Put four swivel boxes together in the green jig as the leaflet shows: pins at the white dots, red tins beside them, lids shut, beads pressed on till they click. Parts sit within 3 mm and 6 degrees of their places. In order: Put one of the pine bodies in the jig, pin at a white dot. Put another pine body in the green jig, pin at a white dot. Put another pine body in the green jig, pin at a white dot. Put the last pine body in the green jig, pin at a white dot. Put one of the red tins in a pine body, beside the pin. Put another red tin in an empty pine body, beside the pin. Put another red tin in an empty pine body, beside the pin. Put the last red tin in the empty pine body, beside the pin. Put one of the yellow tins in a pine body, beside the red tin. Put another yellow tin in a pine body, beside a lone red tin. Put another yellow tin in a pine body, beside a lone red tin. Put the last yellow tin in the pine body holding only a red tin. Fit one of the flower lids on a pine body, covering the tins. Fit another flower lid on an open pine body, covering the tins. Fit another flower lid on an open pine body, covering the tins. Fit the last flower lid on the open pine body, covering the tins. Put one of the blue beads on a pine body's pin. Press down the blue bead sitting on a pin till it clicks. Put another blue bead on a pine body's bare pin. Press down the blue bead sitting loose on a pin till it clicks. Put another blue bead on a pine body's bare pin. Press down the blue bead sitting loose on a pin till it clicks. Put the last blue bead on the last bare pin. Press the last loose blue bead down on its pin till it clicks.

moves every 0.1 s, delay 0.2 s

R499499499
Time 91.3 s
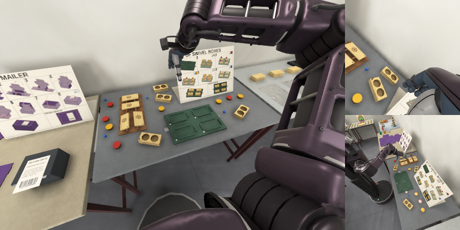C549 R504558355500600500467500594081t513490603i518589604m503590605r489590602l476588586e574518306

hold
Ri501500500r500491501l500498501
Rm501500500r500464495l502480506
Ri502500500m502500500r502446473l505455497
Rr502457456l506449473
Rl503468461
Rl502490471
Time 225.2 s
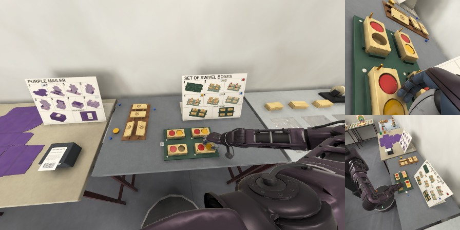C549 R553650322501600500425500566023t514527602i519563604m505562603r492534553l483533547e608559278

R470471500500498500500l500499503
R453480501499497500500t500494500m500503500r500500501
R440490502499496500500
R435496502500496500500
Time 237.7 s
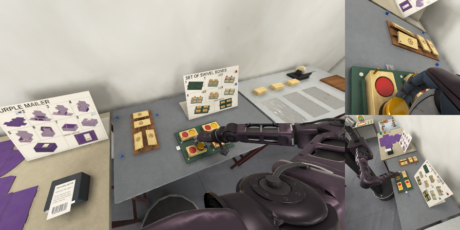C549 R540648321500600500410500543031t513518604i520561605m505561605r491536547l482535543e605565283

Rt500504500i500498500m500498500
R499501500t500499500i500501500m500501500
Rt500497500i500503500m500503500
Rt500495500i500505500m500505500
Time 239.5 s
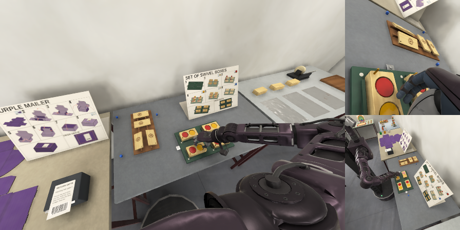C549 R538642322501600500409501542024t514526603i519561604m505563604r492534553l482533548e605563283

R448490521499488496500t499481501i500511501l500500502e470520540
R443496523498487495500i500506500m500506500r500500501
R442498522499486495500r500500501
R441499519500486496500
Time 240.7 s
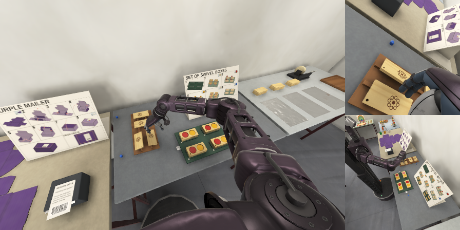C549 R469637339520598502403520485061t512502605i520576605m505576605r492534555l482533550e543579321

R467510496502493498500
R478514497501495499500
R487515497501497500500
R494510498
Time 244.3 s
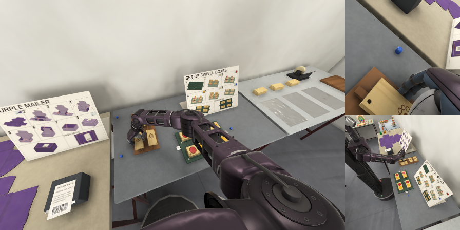C549 R451656333523597506406524475047t513510605i520570605m505570605r492534550l482533545e520589315

R501475500e508485509
R507465501500503500500r500501498l500501499
R516460503500506501500
R532467506499512502500
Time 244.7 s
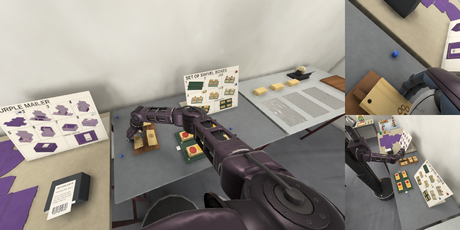C549 R452647333523597506406524476047t513510605i520570605m505570605r492534549l482534544e524584318

R545477509499517503500t501520497m500489498r500501499l500501499
R553488510499520503500
R554496510499520503500e558494495
R555499511500521503500
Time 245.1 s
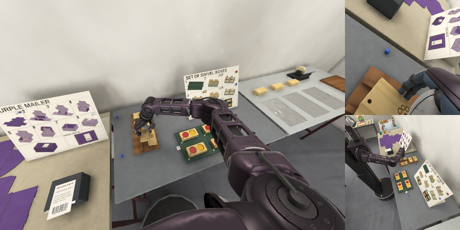C549 R469637337520598501402520498047t513510605i520569605m505570605r492535547l482535543e545579320

R554499511501521503500t501519497i500490499
R555500511501521503500m499490498
R555500511500520503500t501518497i499491499
R555500511501520503500
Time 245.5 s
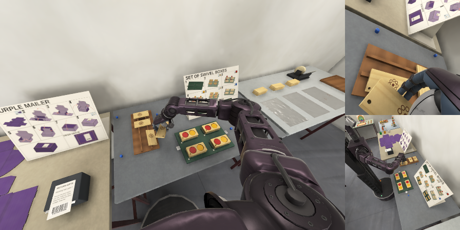C549 R492637342514599496405515528047t512510605i520569605m505569605r492536547l482535543e569577314

R554500510501520502500
R554500510501521502500t502521497i500490499
R556499511502521503500t502522496m500489498
R555499511502520503500
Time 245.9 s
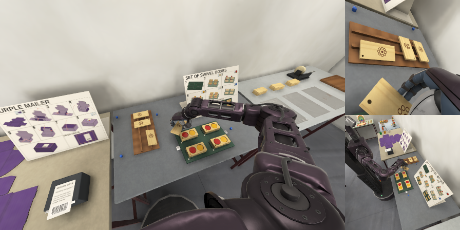C549 R519637347508600494420510559047t513509605i520569605m505569605r492536547l482535543e587574304

R555499511502521502500
R554500511503521501500t501521497i499490499
R553500511503520501500
R549501509503519501500t501519497i499491499m500490498
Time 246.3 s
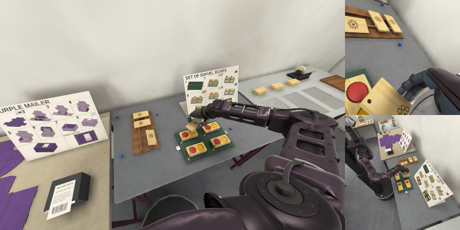C549 R539637352503600496438505578047t513510604i520569605m505569605r492536547l482535543e598568293

R545503509503518501500t501518497m500491498
R537507507502514501500t500517498i499492499m500492498
R530511506502511501500
R521515504501508500500t501518497m500491498
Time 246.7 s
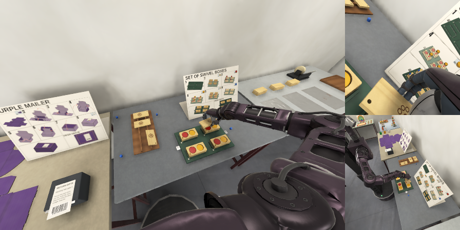C549 R559638356500600499460501592047t513509604i520569605m505569605r492536547l482535543e603564287

R511516502501505500500t501521497i500491499m500490498
R504511500t502523496i500490499
hold
Ri499490499
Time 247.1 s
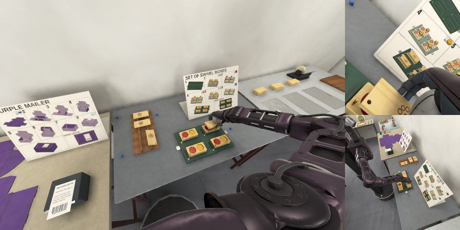C549 R565644357499600500467500595047t512509604i520569605m505569605r492536547l482535543e603566286

Rt501521497
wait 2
R499499500t501519497i499491499m500491498
R498499501
Rt501518498i499492500
hold
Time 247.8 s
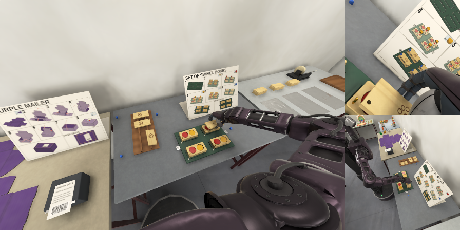C549 R565644357500600500467500595047t512509604i520569605m505569605r492536547l482535543e603566286

R499500499t501520497
Rt502522497i499490499m499490498
R497500498501500500500t502523496
R494500497503500501500m500489498
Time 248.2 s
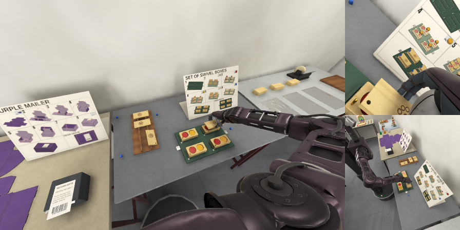C549 R565644357500600500467500595047t512509605i520569606m505569605r492536547l482535543e603566286

R492501496505500502500
R492501496504499502500
R495502497502500501500
R497504499501500501500t501521497
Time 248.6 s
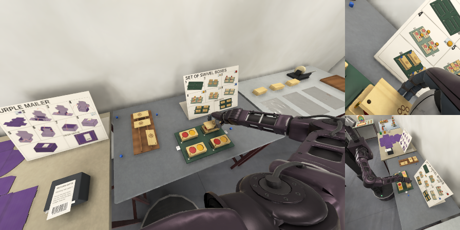C549 R562645356498600505467494594047t513510605i519569606m505569605r492536547l482535543e603566286

R498505500
R499505500
R499504499t501519497i500491499m500491498
hold
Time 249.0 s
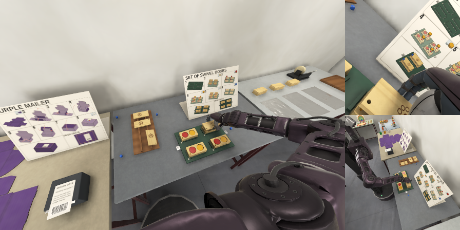C549 R562647356497600506467493594047t513509605i519569606m505569605r492536547l482535543e603568286

Rt501520497
Ri499490499m499491498
R500500500t499489502i500505501m500505502r500498508l501498507
Rt499484502
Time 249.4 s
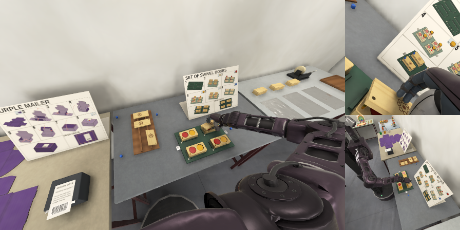C549 R562648356497600506467493594023t513525602i520561605m505561603r492536547l482535543e603568286

hold
Ri500502500m500502500l500499502
Rr500500501
R498497500t500507501i500494500m500495500
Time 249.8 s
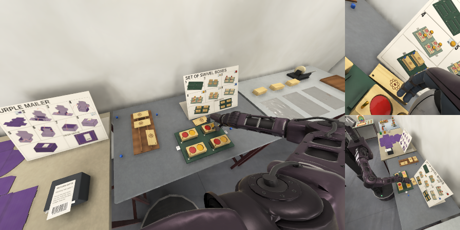C549 R562648356497600506467493594043t512512604i520567606m505567605r492534555l482533549e603568286

R495489503500502500500t500506500
R489484507500505500500i500494499m500495500
R480488513499511499500t500502499
R472495517499515499500t501508499i500495499m500496499r500500499l500500499
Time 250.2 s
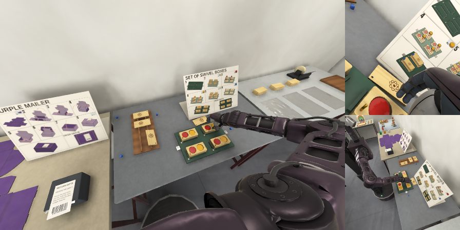C549 R561645357497600506469493595033t513517605i520562606m505563605r492533555l482532550e603568286

R470501519499517499500t500499500i501500500m500499500r500501500l500500501
R473505518499516499500t500507499i500496500m500496499r500500499l500500499
R477511515499514499500t500498501i500501501m500500501r500500501l500500501
R481517512499511499500
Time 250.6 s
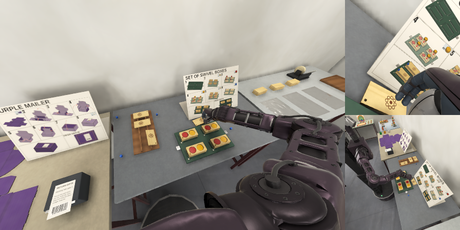C549 R550644364499600505490495599026t513520604i520559605m505560605r492534555l482532550e595576294

R487520509500507499500i500502500m500501500
R491521506500504500500
R495520503500502500500
R498517502
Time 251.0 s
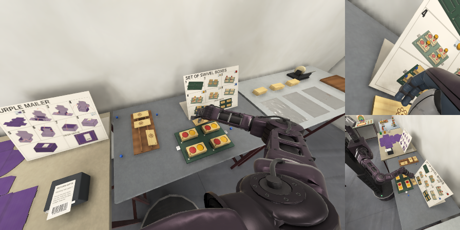C549 R544651369500600504504496600027t513519605i520559605m505559605r492534556l482532550e586585299

R499513501
R499509500
R499504499
hold
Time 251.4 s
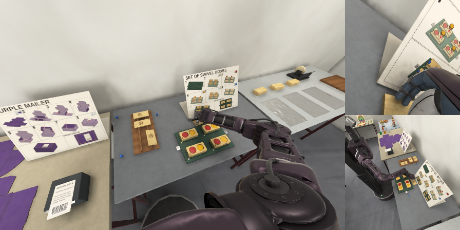C549 R543658371500600504505496600028t513519605i520559605m505559605r492534556l482532550e584588300

hold
R497504499496501500500
R494504499493501500500
R488503497495501500500t501498500
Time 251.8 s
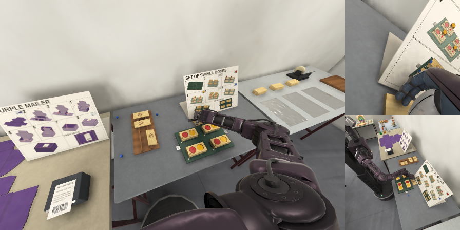C549 R542658371500600503505497600027t512520604i520559605m505559605r492534556l482532550e583588301

R482503494498501500500e492502505
R477503491499502500500t500499500m500501501
R473503490499502500500
R471503491499503500500t500501500
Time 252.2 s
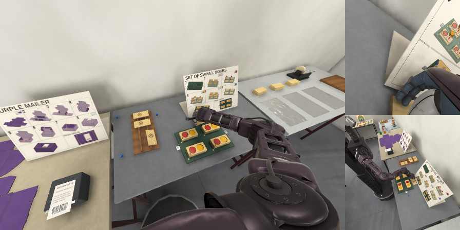C549 R536658369500600497508503600028t513518604i520559605m505559605r492534556l482532550e580589303

R470502491499503500500
R470499492500503500500
R470498493500503500500
R470499494500503500500
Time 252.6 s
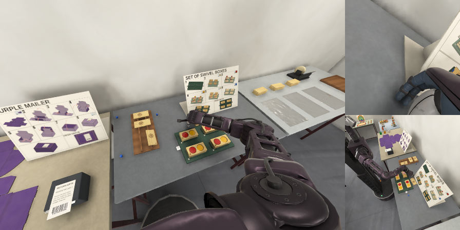C549 R526659365500600496512504599028t513519605i520560605m505560606r492534556l482532550e573593304

R472499496
R475499499500502500500e481504507
R477500501500502500500e481502508
R478500503
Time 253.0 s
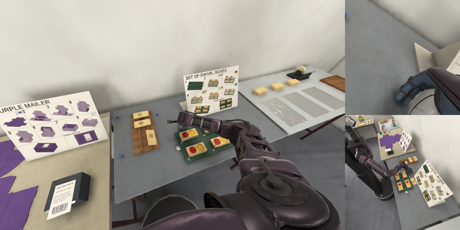C549 R514659364499600496515504599028t513519605i520560605m505560606r492534556l482532550e565596307

R480499504501501500500
R485499504
R490499503
R496496501
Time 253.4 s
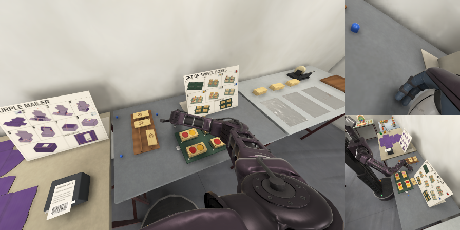C549 R505659366499600497518503598028t513519605i520560605m505560606r492534556l482532550e557597309

R499492499500499500500t500494500i500506500m500505500
R503487498500494500500t500482500i500518500m500517500
R507484497501489499500t500482500i500517500m500517499
R513486496501482500500
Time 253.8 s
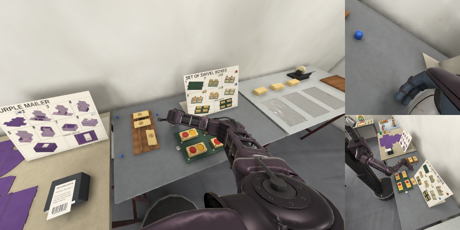C549 R504656366499600497514503599041t513513605i520567606m505566606r492534556l482532550e558595310

R518490495501476500500
R521493494502474500500
R519495495502476501500
R511497496501485501500
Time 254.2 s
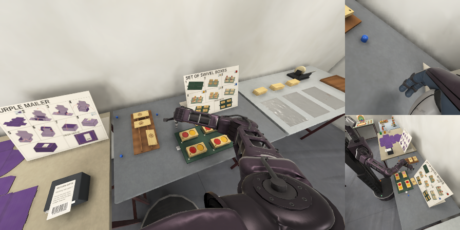C549 R510651365501600499487501599064t513501605i520577605m505578605r492534556l482532550e571590307

hold
R499499499500499500500
hold
hold
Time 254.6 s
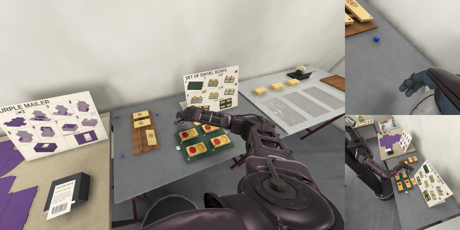C549 R514650364500600500470500595065t513500605i520578605m505578605r492534556l482532550e576588306

hold
hold
R500500499
hold
R500500499
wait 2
R512496499t500512500i500488500m500488500
R525493499500501500500
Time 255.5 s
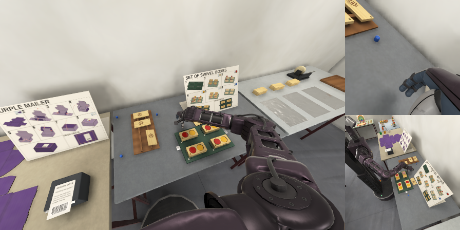C549 R514650364500600500470500595065t513500605i520578605m505578605r492534556l482532550e576588306

R536492501500502500500t500511500i500488500m500488500e523484491
R542492504500503500500t500510500i500488500m500488500e524481490
R545493508500503500500t500510500i500488500m500489500
R546494511500503500500t500510500i500492500m500490500
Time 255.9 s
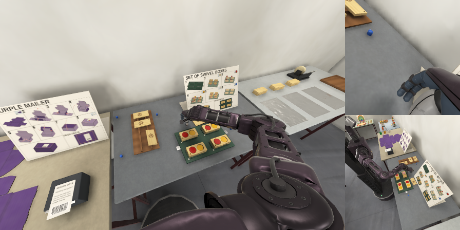C549 R526648365500600500471500596040t513512605i520565605m505565605r492534556l482532550e585582302

R546496513t500509500i500494500m500495500
R545498515500502500500t500504500i500497500m500497500
R542500515500503500500t500501500i500499500m500499500
R539502515500503499500t500506498i499496499m500496499r500500499l500500499
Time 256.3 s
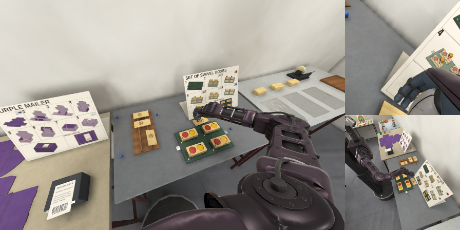C549 R546646370500600500475500597018t513523605i520554606m505554605r492534556l482532550e591576298

R535506514500502499500t500502500i500499500m500499500r499500500
R530509513500502500500t500501500i500501500
R523514511500502500500i500502500
R515517509i500501500
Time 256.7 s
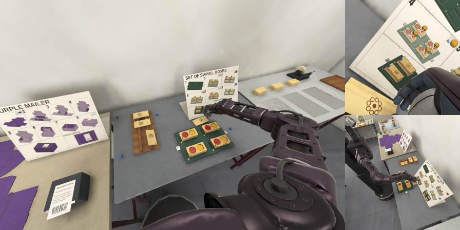C549 R562648376500600499478501598012t513527604i520551605m505552605r491534555l482532550e592576298

R507518507r501500500
R502517505
R499514502
R499511501l500500501
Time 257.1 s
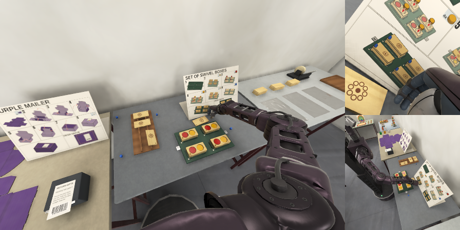C549 R568656380500600499480501598014t513526604i520553605m505552605r492534556l482532550e587581301

R499506500
hold
hold
hold
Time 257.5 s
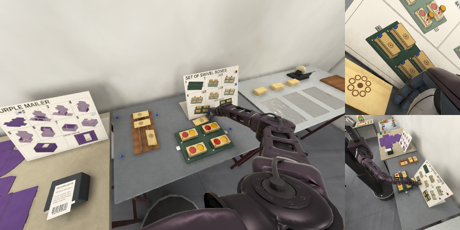C549 R568660381500600499480501598014t513526604i520553605m505552605r492534556l482532550e585583301

hold
R498499499
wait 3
R495498498499500500500
R491498496
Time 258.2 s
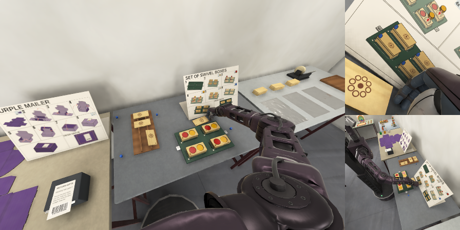C549 R568660381500600499480501598014t513526604i520553605m505552605r492534556l482532550e585583301

R489498494498502499500
R487499492498503499500e501495502
R483499491498504499500
R480499489499504500500
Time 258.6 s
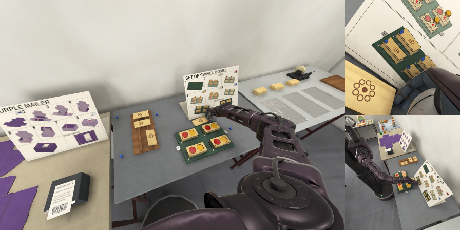C549 R563659379501600497482503598014t513526604i520553605m505552605r492534556l482532550e585581302

R477500488499505500500
R476500488500506500500
R474499488500506500500
R474499489500506500500
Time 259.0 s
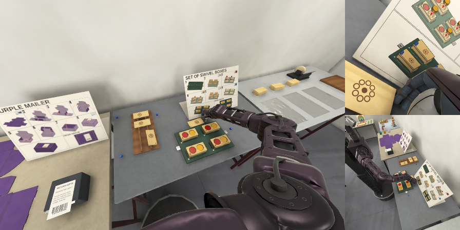C549 R553660374501600496490504599014t513526604i520553605m505552605r492534556l482532550e585582301

R474499490500505500500
R474500490500505500500
R475500492500505500500
R476500494500504500500
